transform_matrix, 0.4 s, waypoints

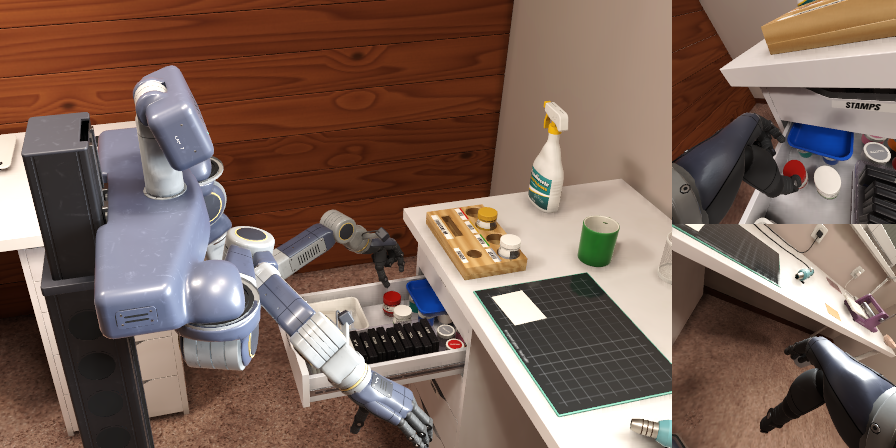R 347 -247 277, 3 1 -100, 92 -39 2, 96, tips 15 -12 123, 21 106 124, 4 106 125, -13 107 122, -28 104 102. L 565 376 126, 28 -23 -93, -75 -66 -7, 37, tips 15 -11 124, 15 -82 125, 6 -44 74, -10 -40 66, -22 -39 59. Base. Camera 36 -1090 1254, 21 82 -53, 97 -25 0
right matrix: 0.391 0.920 0.027 0.347 0.920 -0.391 0.011 -0.247 0.020 0.020 -1.000 0.277; gripper: 0.096; thumb: 0.015 -0.012 0.123; index: 0.021 0.106 0.124; middle: 0.004 0.106 0.125; ring: -0.013 0.107 0.122; little: -0.028 0.104 0.102
left matrix: 0.598 -0.751 0.279 0.565 -0.719 -0.657 -0.226 0.376 0.354 -0.065 -0.933 0.126; gripper: 0.037; thumb: 0.015 -0.011 0.124; index: 0.015 -0.082 0.125; middle: 0.006 -0.044 0.074; ring: -0.010 -0.040 0.066; little: -0.022 -0.039 0.059
base: 0.000 0.000 0.000

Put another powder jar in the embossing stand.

right matrix: 0.391 0.920 0.027 0.347 0.920 -0.391 0.012 -0.247 0.022 0.020 -1.000 0.277
left matrix: 0.601 -0.751 0.274 0.565 -0.721 -0.657 -0.219 0.378 0.345 -0.066 -0.936 0.067; thumb: 0.015 -0.010 0.124; middle: 0.006 -0.044 0.073; little: -0.021 -0.039 0.059
